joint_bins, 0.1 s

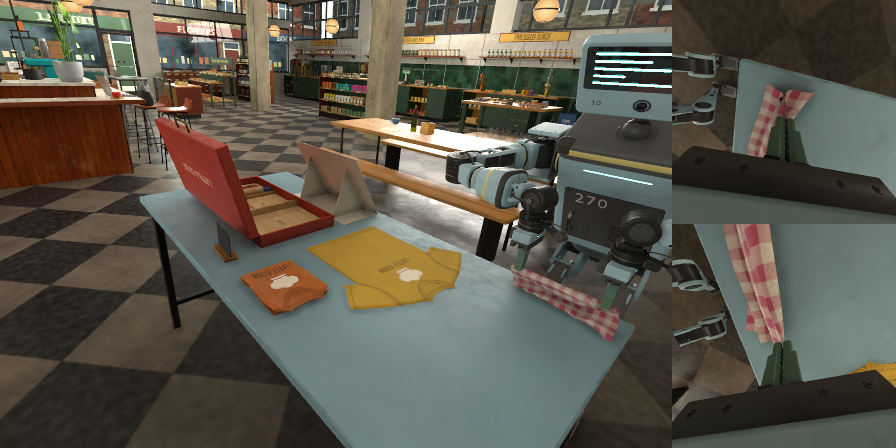R joints 112 29 -89 108 82 -90 -11, 461 -90 73, 0 0 -100, 100 1 0, 2. L joints 117 35 -95 111 -95 85 -14, 464 130 74, 0 0 -100, 100 1 0, 2. Torso joints 361. Base. Camera 1462 234 588, -59 -69 -41, -77 64 4

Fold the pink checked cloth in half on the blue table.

127 127 128 123 127 129 124 0 127 127 128 123 127 127 125 2 128 128 128 128
